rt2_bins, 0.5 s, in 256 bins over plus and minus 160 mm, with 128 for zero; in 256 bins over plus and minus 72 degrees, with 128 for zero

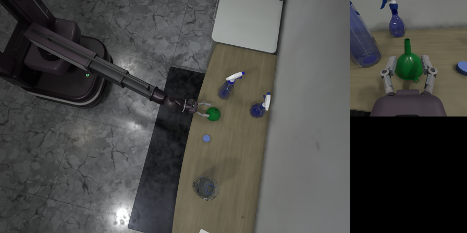R 1019 -194 57, 100 4 -7, 4 -100 0, 46. Camera 925 -548 1177, -6 25 -97, 97 23 0

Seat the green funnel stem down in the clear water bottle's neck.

0 157 130 127 128 128 129 88
